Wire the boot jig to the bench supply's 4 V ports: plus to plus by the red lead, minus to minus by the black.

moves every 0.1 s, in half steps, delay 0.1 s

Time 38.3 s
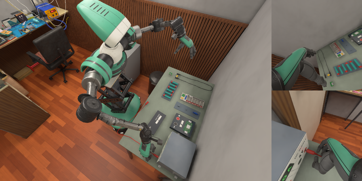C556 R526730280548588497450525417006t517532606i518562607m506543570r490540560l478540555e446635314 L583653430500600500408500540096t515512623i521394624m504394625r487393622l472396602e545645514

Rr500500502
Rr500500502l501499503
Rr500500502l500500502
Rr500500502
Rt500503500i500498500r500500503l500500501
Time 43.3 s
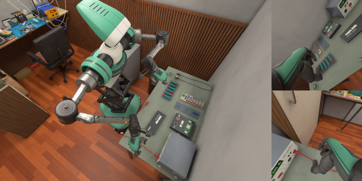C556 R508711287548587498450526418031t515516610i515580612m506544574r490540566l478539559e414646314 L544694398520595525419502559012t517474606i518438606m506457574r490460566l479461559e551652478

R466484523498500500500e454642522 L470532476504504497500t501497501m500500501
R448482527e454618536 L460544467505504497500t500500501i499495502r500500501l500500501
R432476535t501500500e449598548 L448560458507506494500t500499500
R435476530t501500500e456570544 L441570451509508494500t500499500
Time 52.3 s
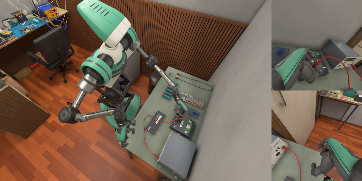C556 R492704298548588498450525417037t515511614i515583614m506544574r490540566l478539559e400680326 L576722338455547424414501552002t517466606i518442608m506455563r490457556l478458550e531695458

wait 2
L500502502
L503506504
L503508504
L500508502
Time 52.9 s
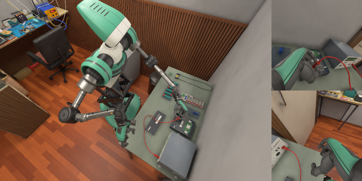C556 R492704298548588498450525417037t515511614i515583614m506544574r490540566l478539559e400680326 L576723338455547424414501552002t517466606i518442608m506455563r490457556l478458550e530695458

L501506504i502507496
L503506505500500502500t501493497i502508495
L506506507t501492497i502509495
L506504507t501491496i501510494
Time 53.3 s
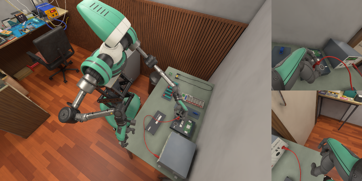C556 R492704298548588498450525417037t515511614i515583614m506544574r490540566l478539559e400680326 L576723339455547424414501552002t518466606i519443608m506455563r490457556l478458550e530695458

L504506507t501490495i501511493
L504510507t501489495
L501514506
L501516504
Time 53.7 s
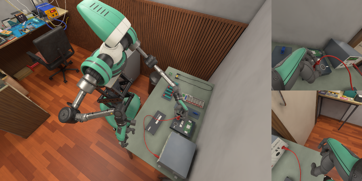C556 R491704298548588498450526417037t515511614i515583614m506544574r490540566l478539559e400680326 L577724340455546424414501552002t519466606i518442608m506455563r490457556l478458550e530696458

L500514502
L498510502
L498510502
hold
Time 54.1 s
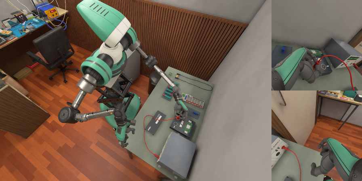C556 R491704298548588498450525417037t515511614i515583614m506544574r490540566l478539559e400680326 L577725340455546424414502552002t519466606i518442608m506455563r490457555l478458550e530696458

hold
hold
L500506502t499494498i501507497e505496505
L500502502t501500500i500501500
L500500502t500501500i500499500
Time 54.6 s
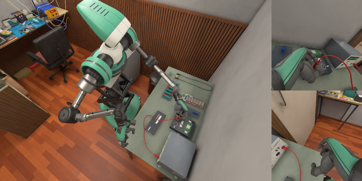C556 R491704298548588498450526417037t515511614i515583614m506544574r490540566l478539559e400680326 L577725340455546424414501552002t519466607i518442608m506455563r490457555l478458550e531695458

L498500502t500502500i500498500
L498490500t500502500i500498499
L496480501
L496474501i500499500
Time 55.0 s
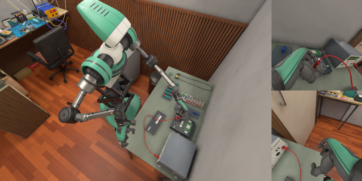C556 R492704298548588498450526417037t515511614i515583614m506544574r490540566l478539559e400680326 L577723340455547424414501552006t519468607i518440608m506455563r490457556l478458550e532695460

L496478501500498502500t499499500i499498500m500501503r500502502l500501502
L498486500m500501504r500502504l500501503
L500494500500500500500i500499500m500500506
Lm500500506r500501506l501502505
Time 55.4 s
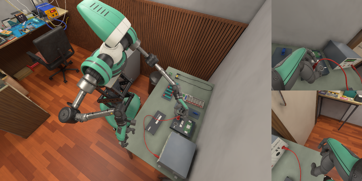C556 R492704298548588498450525417037t515511614i515583614m506544574r490540566l478539559e400680326 L576720340455546424414500551006t518468607i518438608m506456566r490459558l478459553e533694461

Lm500500506l500501503
Lm500501504r500500504l500500503
Lm500500502r500500502l500500502
Lm500500502r500500502
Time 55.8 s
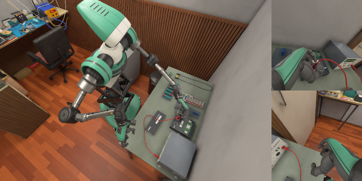C556 R492704298548588498450525417037t515511614i515583614m506544574r490540566l478539559e400680326 L577720340455546424414500551005t518468607i518438608m506457573r490460565l478461558e533694461

Lr500500502l501500502
hold
L498500498l501500501
L495502497t499498500i500503500
L495502497t499498499i500502499
Lt501491496i502509496m500500498r500500498l500500499
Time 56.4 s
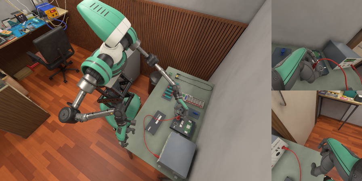C556 R492704298548588498450525417037t515511614i515583614m506544574r490540566l478539559e400680326 L576720339455546424414500551003t517466606i518440608m506457574r490460566l479460559e532695461

Lt500497500i500503500m500499500r500501500l500501500
Lt501495498i501505498m500500499r500500499
Lt501489494i502511494m500500497r500500497l500500498
L500500500t502485490i503515490l501500497
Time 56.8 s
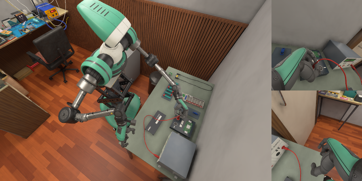C556 R492704298548588498450525417037t515511614i515583614m506544574r490540566l478539559e400680326 L576720339455547424414500551000t518460604i519445606m506457571r490460564l479461558e532695461

L500504500t502487492i503513492m500500497r500500497
L500510502t501490495i502511495m500500497r500500497l501499498
L502516502t501493497i502508497m500500497l501499498
L502520502t500494498i501507498m500500497r500500497l500500498
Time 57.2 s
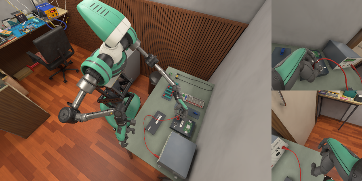C556 R491704298548588498450525417037t515511614i515583614m506544574r490540566l478539559e400680326 L576720339455546424414501551000t519460604i520445606m506456568r490460561l479460555e532695460

L502524502t500496498i500505498m500500497l500500498
L500528502t499497499i499504499m500500497r500499497l500500498
Lt499498500i500503500l500499498
Lt499498500i500502500m500499499
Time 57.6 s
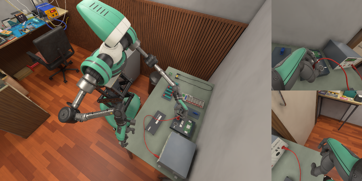C556 R491704298548588498450525417037t515511614i515583614m506544574r490540566l478539559e400680326 L576722339455546423414501551000t519462605i519445606m507456564r490459558l479460552e531695459

L500518502t499499500r499498500l500499500
Li500501500m500499501r499499501
L498518502m500500502l500500501
L498518502t499498500
L498516502t499496499i500503500
L498510502m500500499r500499499l500499499
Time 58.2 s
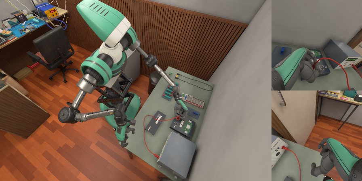C556 R491704298548588498450525417037t515511614i515583614m506544574r490540566l478539559e400680326 L576722339455546423414501551000t519462605i519445605m507456566r490458558l478459553e531695459

L498504502m500499498r500499498
L498498502m500499498
L498494502l500500499
L498494500t500499499i500501500m500501501r500501501l501501501
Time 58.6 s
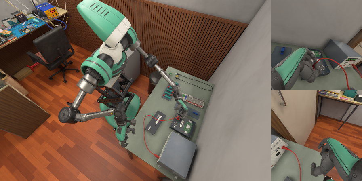C556 R492704298548588498450526417037t515511614i515583614m506544574r490540566l478539559e400680326 L576722339455547424414500551000t518462606i519445607m507455564r490457557l478458552e532695460

Lt500503500i500497500m500503505r500501504l501503503
Lt500506502i499494501m500503507r500502508l501502507
Lt500506502i499494501m500500508
Lt500503500r500501505
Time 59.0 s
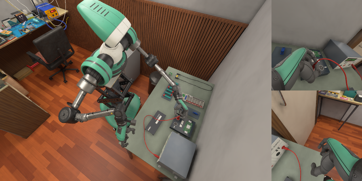C556 R492704298548588498450526417037t515511614i515583614m506544574r490540566l478539559e400680326 L576721339455546424414500551002t518466607i518440608m507458570r490459563l479461557e532695460

L503498504t500502499i500498500m500499503r500500502l500500502
L512490520502498502500t500503500i500497500
L520478537507496503500t500503500
L516478538513488505500
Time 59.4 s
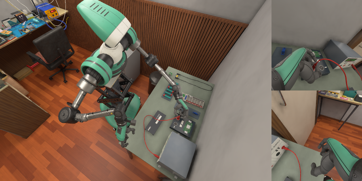C556 R492704298548588498450526417037t515511614i515583614m506544574r490540566l478539559e400680326 L578720342455547424414499550008t518470607i518436608m507457574r490460566l478461560e534694464

L508482529522480510500
L506484527527478511500
L507486531529476510500
L508488539529476510500e518478519
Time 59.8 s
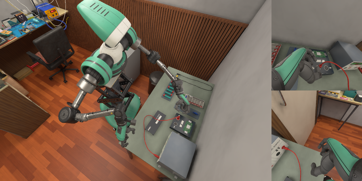C556 R492704298548588498450526417037t515511614i515583614m506544574r490540566l478539559e400680326 L580716349462557427408486536010t518471606i518435608m507457574r490460566l478461560e538691470

L510490547527476513500
L511490553527476513500
L510492557529476512500
L509492562529476512500
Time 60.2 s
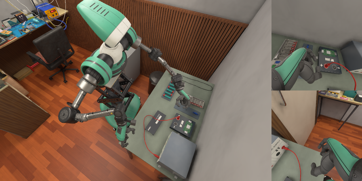C556 R492704298548588498450525417037t515511614i515583614m506544574r490540566l478539559e400680326 L583715360470569434405473514010t518471606i518435608m507457574r490460566l478461560e542687475

L510494565529478512500
L511496571529478512500
L511496573529478512500e514476519
L512496577529478512500e512476520
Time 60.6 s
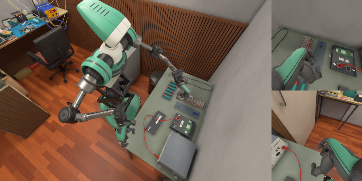C556 R492704298548588498450526417037t515511614i515583614m506544574r490540566l478539559e400680326 L585714375475580445407464490010t518471606i518435608m507457574r490460566l478461560e544683479

L512500579529478512500e510480518
L511500580527478513500e508482517
L511502581529476512500e508484517
L511500581529476512500e507484515
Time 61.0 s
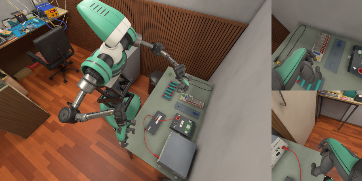C556 R492704298548588498450526417037t515511614i515583614m506544574r490540566l478539559e400680326 L588714393477588458414462466010t518471606i518435608m507457574r490460566l478461560e546679483

L511506583530478514500e507486513
L513504583530478514500e504486511
L513506583529476512500e504486509
L512508579527476513500e506482511
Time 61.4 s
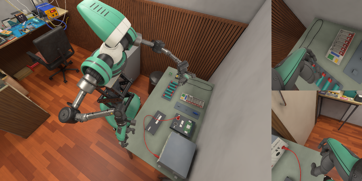C556 R492704298548588498450526417037t515511614i515583614m506544574r490540566l478539559e400680326 L591715412475593474425465444010t518471606i518435608m507457574r490460566l478461560e547676486

L512508577528478515500e508472511
L512508577529478512500e510464510
L511508573529478510500e511460506
L511510571529476512500e508468498
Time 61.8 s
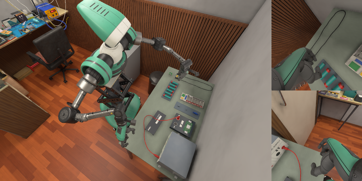C556 R492704298548588498450525417037t515511614i515583614m506544574r490540566l478539559e400680326 L594717429470595489440473425010t518471606i518435608m507457574r490460566l478461560e549669489

L512510565529476512500e508466490
L510514559529478512500e508460482
L512514557529478510500e507460474
L512514557527476511500e503468467
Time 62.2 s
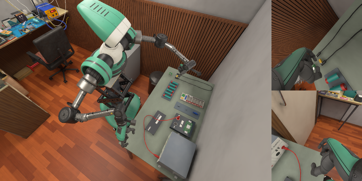C556 R492704298548588498450525417037t515511614i515583614m506544574r490540566l478539559e400680326 L596721446462592505459488410010t518471606i518435608m507457574r490460566l478461560e551661486

L510520557527478511500e500480463
L508526549520484506500e501492473
L506528538511490504500e499500488
L503518522
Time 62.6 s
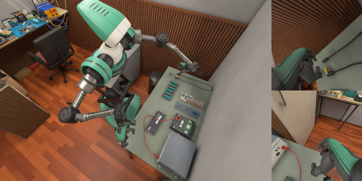C556 R492704298548588498450525417037t515511614i515583614m506544574r490540566l478539559e400680326 L598725456456589512471499404010t518471606i518435608m507457574r490460566l478461560e551659480

L502508510
L500500502502500500500
hold
hold
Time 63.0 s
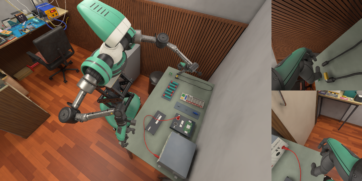C556 R492704298548588498450525417037t515511614i515583614m506544574r490540566l478539559e400680326 L598726458455588513472500404010t518471606i518435608m507457574r490460566l478461560e551659480

hold
L498518498
L497534496500498500500
L497538496
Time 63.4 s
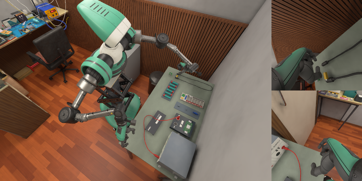C556 R492704298548588498450525417037t515511614i515583614m506544574r490540566l478539559e400680326 L598729457455588513472500404010t518471606i518435608m507457574r490460566l478461560e550661478

L500532498
L500526500
L498526500500500500500
L496526503t503502502
